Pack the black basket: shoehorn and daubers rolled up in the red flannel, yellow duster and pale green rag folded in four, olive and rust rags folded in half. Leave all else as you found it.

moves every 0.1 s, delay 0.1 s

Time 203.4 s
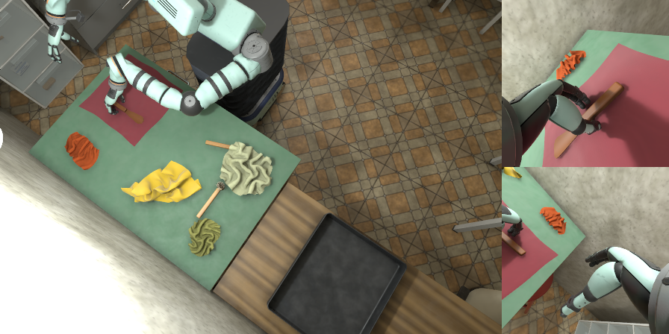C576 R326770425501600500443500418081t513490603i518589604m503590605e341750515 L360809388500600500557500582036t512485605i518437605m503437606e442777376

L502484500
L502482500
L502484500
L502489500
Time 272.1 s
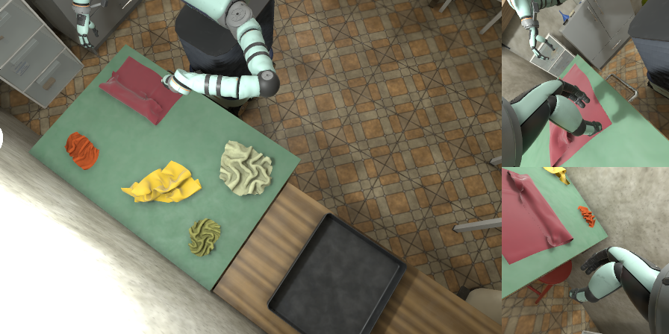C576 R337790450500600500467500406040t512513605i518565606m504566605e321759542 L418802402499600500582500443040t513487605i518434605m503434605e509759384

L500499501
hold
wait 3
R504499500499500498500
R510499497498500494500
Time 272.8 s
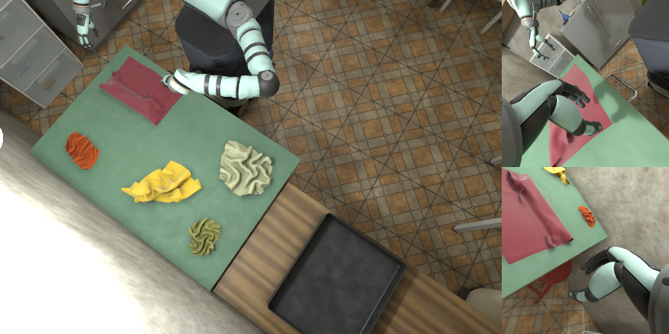C576 R337790450500600500467500406040t512513605i518565606m504566605e321759542 L418803402499600500582500443040t513487605i518434605m503434605e509759384

R516500495497500489500e499502494
R521500493497501485500e498502495
R528498491496501480500e497505494
R534495489495502475500e498504492
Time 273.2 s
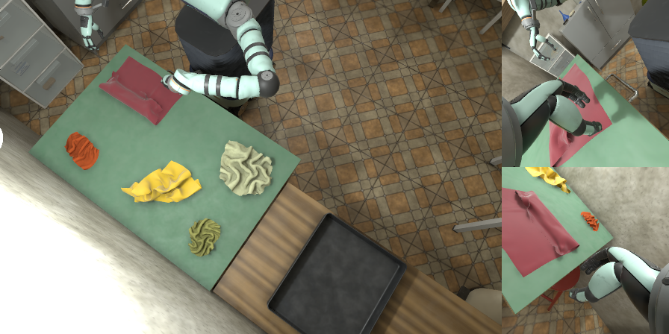C576 R348790447523597495466503406040t513513605i518565606m504566605e320760540 L418803402499600500582500443040t513487605i518434605m503434605e509759384

R539491488496504469500e498504491
R543487488497505464500e496505490
R544481487498507459500e497503489
R544474486500509453500e497502489
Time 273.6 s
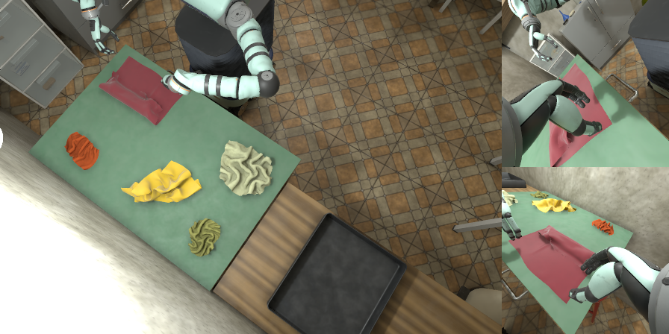C576 R365785441562577488464515408040t513513605i518565606m504566605e319760537 L418802402499600500582500443040t513487605i518434605m503434605e509758385

R540467485503511448500e497503488
R532461482507514444500e497504486
R522457479511516440500e497504486
R510456476515518437500e497503486
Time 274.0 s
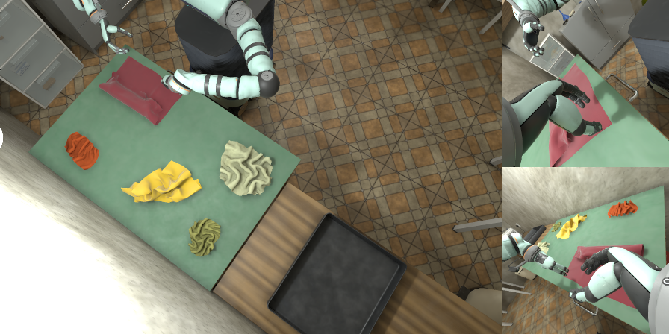C576 R381769433596512476473550418040t513513605i518565606m504566605e318761532 L418803402500600500582500443040t513487605i518434605m503434605e509759384

R497460474518519436500e498502485 L501498501
R486469471521520435500e498503484
R478479472523520436500e499501484
R476489476523519440500e499500486
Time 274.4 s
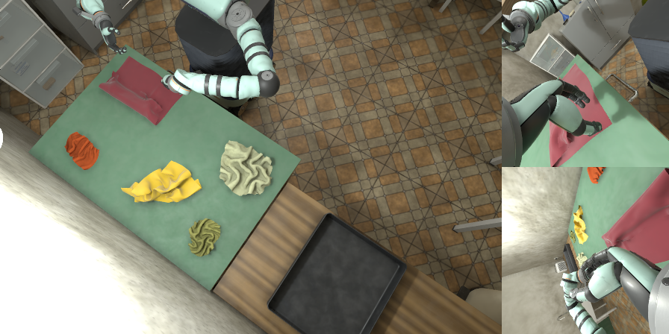C576 R377751420560443443517578440040t513513605i518565606m504566605e318761526 L418803402499600500582500443040t513487605i518434605m503434605e509759384

R479496482523517446500e500499486
R486502489524515452500e500499488 L501498501500501500500
R494507496524512457500e500501489
R500511501524510463500e500499491
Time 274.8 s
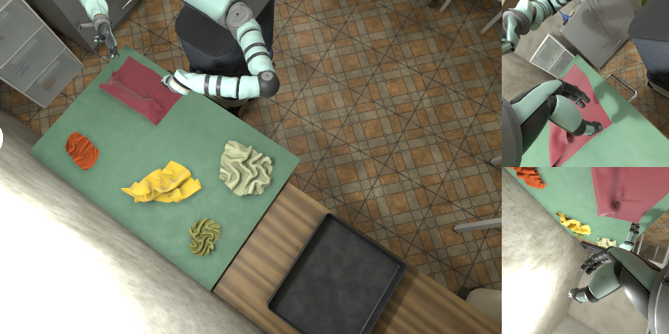C576 R367751412495448415564564457040t513513605i518565606m504566605e318760521 L418803402500600500582500442040t513487605i518434605m503434605e509759384

R503517505525508466500e501498492
R503523507527508468500e502497492
R501529509530510470500e501497493
R498533511532511471500e502496493
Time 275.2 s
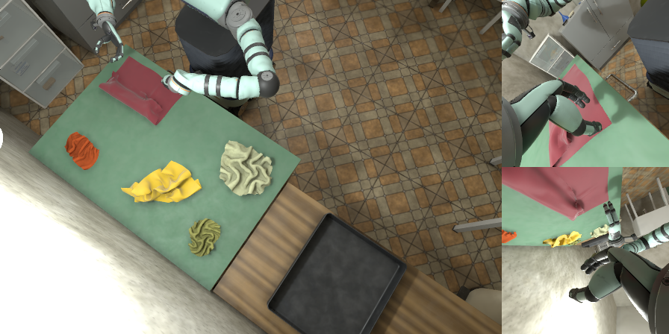C576 R367762413467495406586540467040t513513605i518565606m504566605e318759519 L418803402500600500582500442040t513487605i518434605m503434605e509759384

R495534513533513471500e500496497
R493533515533514472500e501498495
R495531518533514473500
R497526520532514474500
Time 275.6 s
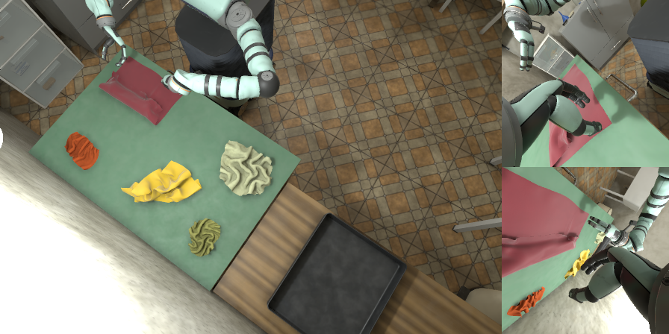C576 R364780420460555426591517463040t513513605i518565606m504566605e318757518 L418803402500600500582500442040t513487605i518434605m503434605e509759384

R499520521530514476500
R502513521527512479500
R504508520524510481500
R505505519521509483500
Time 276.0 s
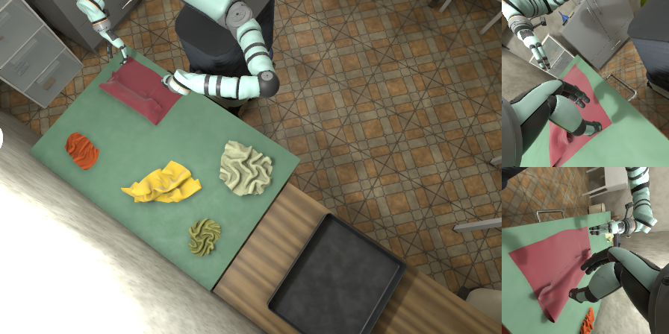C576 R364789430475590465587505450040t513513605i518565606m504566605e319755518 L418803402500600500582500442040t513487605i518434605m503434605e509759384

R506502517518508485500
R506499514515506487500
R505497511512504490500
R504497508509503492500
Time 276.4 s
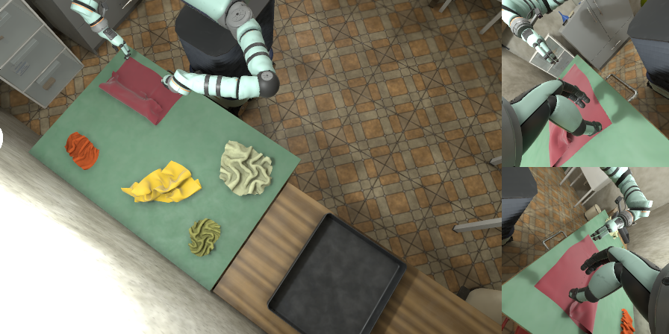C576 R367791438493599492581501442040t513513605i518565606m504566605e319755518 L418803402500600500582500442040t513487605i518434605m503434605e509759384

R503497506506502495500
R502498503504501498500
hold
R500499501500500500500
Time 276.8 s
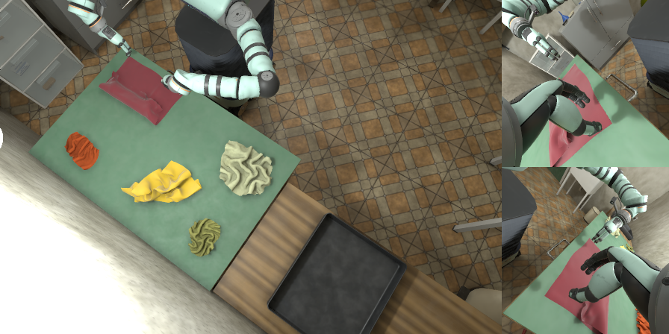C576 R368790440500600500580500440040t513513605i518565606m504566605e319754518 L418803402500600500582500442040t513487605i518434605m503434605e509759384

R500498501
hold
R501501501 L500499501
R502510501500499500500 L500501501
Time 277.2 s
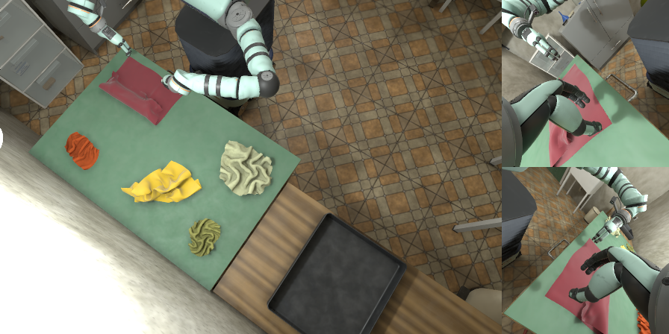C576 R368790440500600500580500440040t513513605i518565606m504566605e319755518 L418803402500600500582500442040t513487605i518434605m503434605e509759384

R502517502 L499502501
R502519502499499500500 L499502501
R502519502499498500500e499507498 L500503501
R502519502e499506498 L500504501
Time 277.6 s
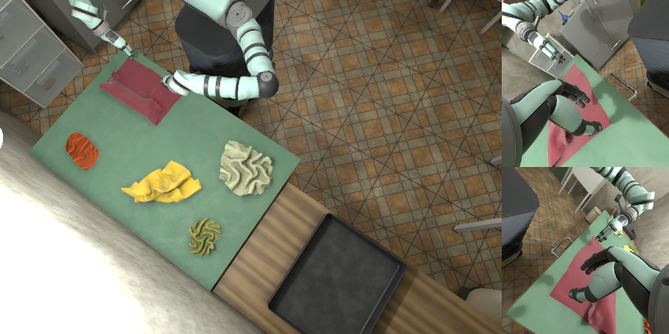C576 R369798440500600500581500441040t513513605i518565606m504566605e318758518 L418804402500600500582500442040t513487605i518434605m503434605e509759384

R502519502500499500500 L500505501
R501519502 L500509501
R500516501 L500510501
R501512501 L500509501
